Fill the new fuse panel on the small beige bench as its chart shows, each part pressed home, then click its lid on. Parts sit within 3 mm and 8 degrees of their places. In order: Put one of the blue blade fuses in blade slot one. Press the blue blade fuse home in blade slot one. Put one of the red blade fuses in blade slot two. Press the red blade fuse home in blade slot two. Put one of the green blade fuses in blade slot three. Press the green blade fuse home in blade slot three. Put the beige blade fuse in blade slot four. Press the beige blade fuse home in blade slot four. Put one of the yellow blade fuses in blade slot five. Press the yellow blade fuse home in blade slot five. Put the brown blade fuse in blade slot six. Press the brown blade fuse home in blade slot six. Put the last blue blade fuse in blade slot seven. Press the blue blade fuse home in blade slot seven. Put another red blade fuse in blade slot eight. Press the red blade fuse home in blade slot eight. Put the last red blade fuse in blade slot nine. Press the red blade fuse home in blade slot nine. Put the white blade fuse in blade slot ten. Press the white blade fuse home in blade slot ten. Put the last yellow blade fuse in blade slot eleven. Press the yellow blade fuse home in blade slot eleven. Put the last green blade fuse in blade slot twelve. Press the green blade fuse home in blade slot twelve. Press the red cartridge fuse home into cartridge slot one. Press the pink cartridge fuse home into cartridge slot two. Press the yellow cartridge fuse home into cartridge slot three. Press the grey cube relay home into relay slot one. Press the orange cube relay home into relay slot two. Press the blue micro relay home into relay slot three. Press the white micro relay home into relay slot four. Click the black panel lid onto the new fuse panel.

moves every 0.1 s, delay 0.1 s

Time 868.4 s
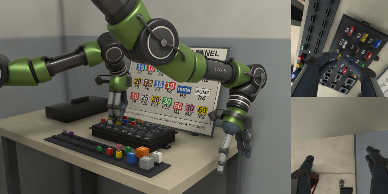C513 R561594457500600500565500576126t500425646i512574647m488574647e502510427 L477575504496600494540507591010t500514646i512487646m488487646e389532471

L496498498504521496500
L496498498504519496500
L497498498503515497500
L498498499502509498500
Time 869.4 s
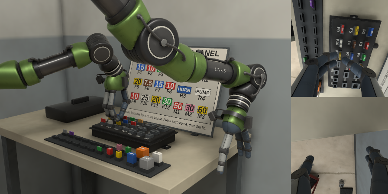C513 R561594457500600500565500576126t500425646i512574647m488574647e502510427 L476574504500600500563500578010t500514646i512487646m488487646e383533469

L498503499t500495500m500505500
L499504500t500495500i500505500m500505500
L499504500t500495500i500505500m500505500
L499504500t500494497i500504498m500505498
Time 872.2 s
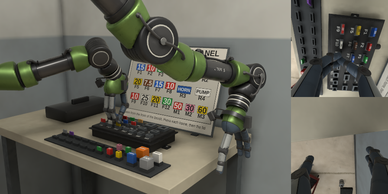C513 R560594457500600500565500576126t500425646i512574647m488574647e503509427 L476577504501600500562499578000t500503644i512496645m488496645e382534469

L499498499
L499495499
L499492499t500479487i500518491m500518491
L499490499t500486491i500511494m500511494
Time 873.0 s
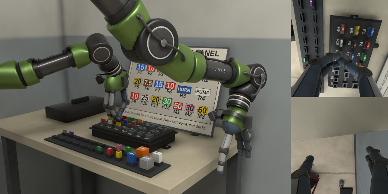C513 R560594457500600500565500576126t500425646i512574647m488574647e502510427 L476574503500600500562500578002t500509644i512491645m488491645e383533469

Lt500505502
hold
hold
hold
L497500495
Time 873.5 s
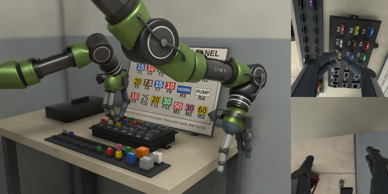C513 R561594457500600500565500576126t500425646i512574647m488574647e502510427 L476574503500600500562500578011t500515646i512486647m488487647e383533469

L495500489500499500500
L492500479499494500500
L489499470498489500500t500499500m500501500
L487499462498483500500t500496498i500503499m500503499
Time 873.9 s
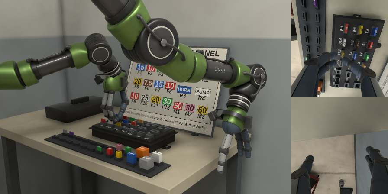C513 R561594457500600500565500576126t500425646i512574647m488574647e502510427 L475574499500600500560500580011t500515646i512486647m488486647e381534468

L485499458497480501500t500498500i500502500m500502500
L485499456497478501500t500497499i500503499m500502499
L485501456496477501500t500495498i500504498m500504498
L486505459496476501500t500501500i500500501m500500501
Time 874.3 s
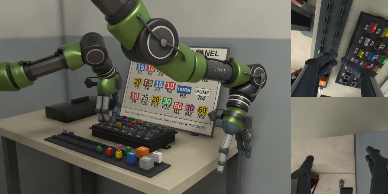C513 R560594457500600500565500576126t500425646i512574647m488574647e502510427 L471574485500600496540503592006t500512645i512489646m488489646e379534465

L487510464495476502500t500502501i500499501m500499501
L489516472496477502500
L492521481496478501500
L495520490496479501500
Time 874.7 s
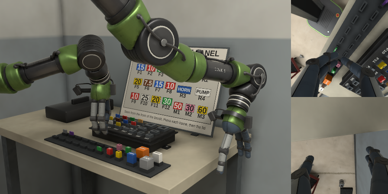C513 R561594457500600500565500576126t500425646i512574647m488574647e502510427 L467577473500600492514508599007t500512645i512489647m488489647e379534464

L497517495497481501500
L498511499498487501500
L499507500
L499503500
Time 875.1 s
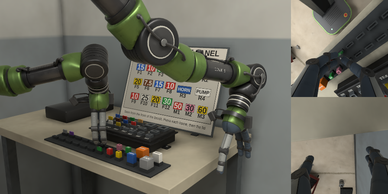C513 R561594457500600500565500576126t500425646i512574647m488574647e502510427 L466583472501599489494511599007t500513646i512489647m488488647e381534464

hold
hold
hold
hold
L499503500
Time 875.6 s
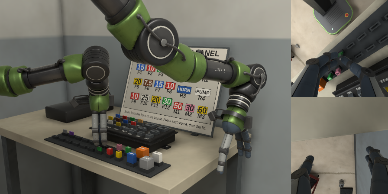C513 R561594457500600500565500576126t500425646i512574647m488574647e502510427 L466584472501599488493512599007t500513646i512489647m488488647e381534464

L499506500
L499508499
L498508499
L498507500
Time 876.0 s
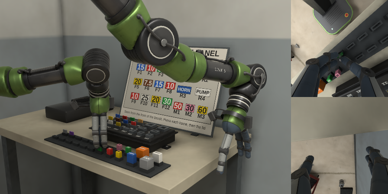C513 R561594457500600500565500576126t500425646i512574647m488574647e502510427 L467586471501599488493512599007t500513646i512489647m488488647e381534464

L498506500
hold
hold
hold
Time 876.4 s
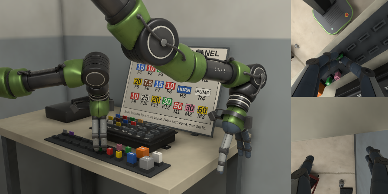C513 R561594457500600500565500576126t500425646i512574647m488574647e502510427 L466588472501599488493512599007t500513646i512489647m488488647e381534464

Lt500496500i500504500m500505500
L499499500t500495500i500505500
Lt500495500i500505500m500506500
Lm500502500
Lt500497499i500503499m500503499
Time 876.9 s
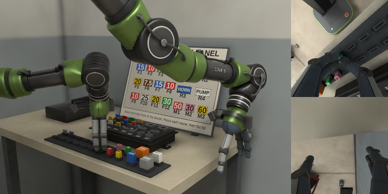C513 R561594457500600500565500576126t500425646i512574647m488574647e502510427 L466588472501599488493512599000t500509646i512492647m488494647e381534464

Lt500494497i500505498m500504498
Lt500493496i500506497m500505497
Lt500493497i500508497m500505498
hold
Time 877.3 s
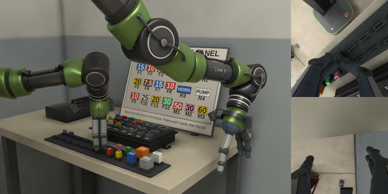C513 R561594457500600500565500576126t500425646i512574647m488574647e502510427 L466588472501599488493512599000t500507645i512493647m488497645e381534464

hold
L498489500t500488494i500512494m500508496
L499477501t500479488i500519490m500515492
L503464506t500475484i500523487m500518490
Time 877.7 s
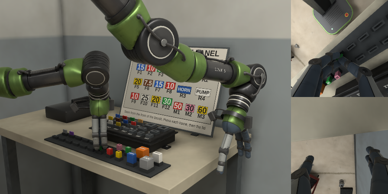C513 R561594457500600500565500576126t500425646i512574647m488574647e502510427 L466585472501599488493512599000t500505644i512493647m488499644e381534464

L509459515i500523487
L519467529498498501500t500477486
L527479542496496503500t500478487i500524487
L534490552495494504500
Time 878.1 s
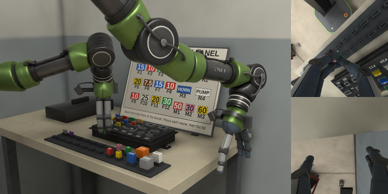C513 R560594457500600500565500576126t500425646i512574647m488574647e502510427 L470574477501599487492513599000t500504643i512493646m488501644e385533464

L536497555494494505500
L532502550495494505500
L525506540495494504500
L515508525
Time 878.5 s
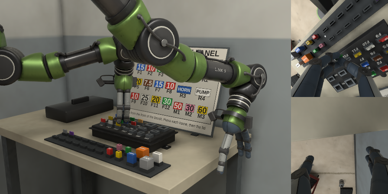C513 R561594457500600500565500576126t500425646i512574647m488574647e502510427 L483574496495598479483519597000t500504643i512493646m488501644e404526473

L506508512
L501505504500499500500
L499502501
hold
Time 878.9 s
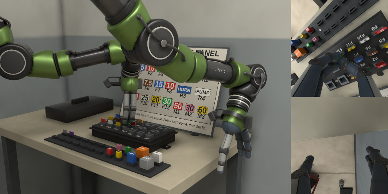C513 R560594457500600500565500576126t500425646i512574647m488574647e502510427 L485576499495597478481521596000t500504643i512493646m488501644e407524475

hold
Lt500479487i500525486
hold
hold
L498501499
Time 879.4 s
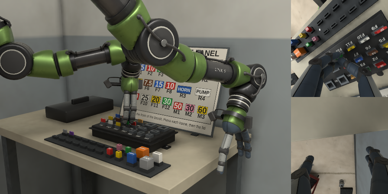C513 R561594457500600500565500576126t500425646i512574647m488574647e502510427 L485576499495597478481520596000t500504643i512493646m488501644e407524475

L497502499
L497503499
L498503500
L498503500
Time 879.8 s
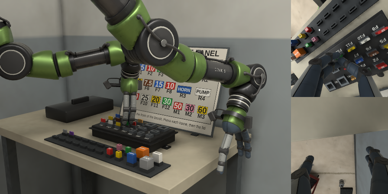C513 R561594457500600500565500576126t500425646i512574647m488574647e502510427 L485577499495597478481520596000t500504643i512493646m488501644e407524474

L498503500
L498503500
L498505500
L498506500
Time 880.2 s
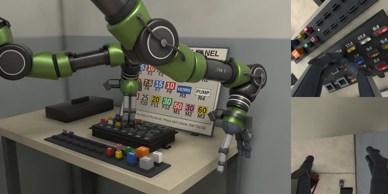C513 R560594457500600500565500576126t500425646i512574647m488574647e502510427 L485578499495597478481520596000t500504643i512493646m488501644e407524474

L498507500t500480488i500525485
L498508499
L498508499
L498509499
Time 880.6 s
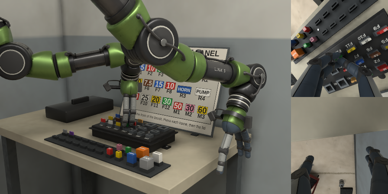C513 R560594457500600500565500576126t500425646i512574647m488574647e502510427 L485579499495597478481520596000t500503642i512493646m488501644e407524475

L498509500
L498509500t500481490i500526485
L498509499
L498509499t500479486i500522488
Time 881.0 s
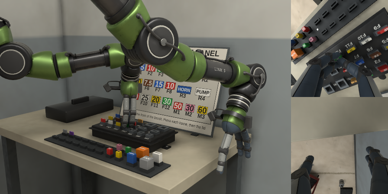C513 R560594457500600500565500576126t500425646i512574647m488574647e502510427 L485580499495597478481520596000t500503642i512493646m488501644e407524475

hold
hold
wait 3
L498504499
L499499499
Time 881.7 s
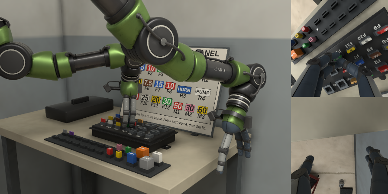C513 R560594457500600500565500576126t500425646i512574647m488574647e502510427 L485580500495597478481521596000t500502641i512492645m488501644e407524475

hold
L499499499
hold
hold
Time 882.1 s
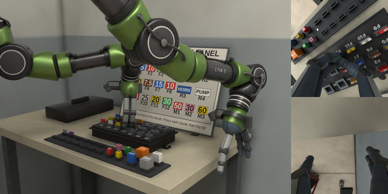C513 R561594457500600500565500576126t500425646i512574647m488574647e502510427 L484580500494597478481521596000t500502641i512492646m488501644e407524475

Lt500485492i500518492m500511494
Lt500495498i500506498m500504498
Lt500501500i500499500m500499500
Lt500502500i500498500m500498500
